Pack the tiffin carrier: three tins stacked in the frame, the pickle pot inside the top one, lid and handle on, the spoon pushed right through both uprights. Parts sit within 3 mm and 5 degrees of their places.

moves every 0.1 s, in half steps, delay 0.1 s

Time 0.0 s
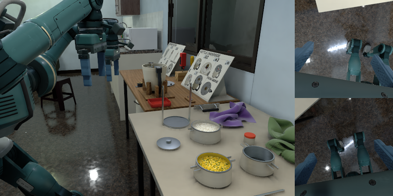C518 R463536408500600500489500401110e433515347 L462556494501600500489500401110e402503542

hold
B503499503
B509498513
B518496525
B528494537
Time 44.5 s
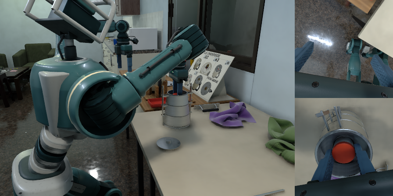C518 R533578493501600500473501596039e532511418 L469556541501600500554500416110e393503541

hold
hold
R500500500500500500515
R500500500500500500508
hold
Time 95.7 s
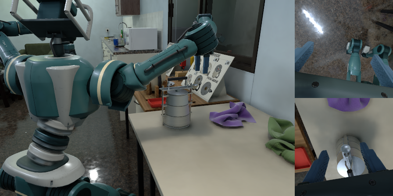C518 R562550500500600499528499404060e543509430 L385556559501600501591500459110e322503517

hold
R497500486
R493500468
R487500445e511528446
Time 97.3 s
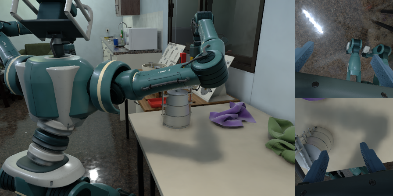C518 R553550466500600499528499404060e544527400 L385556559501600501591500459110e322504517

hold
hold
hold
hold
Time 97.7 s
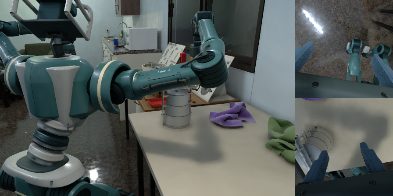C518 R553550466500600499528499404060e544527400 L385555559501600501591500459110e322503517

hold
hold
hold
hold
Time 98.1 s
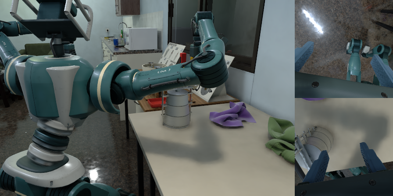C518 R553550466500600499528499404060e544527400 L385556559501600501591500459110e322503517

done
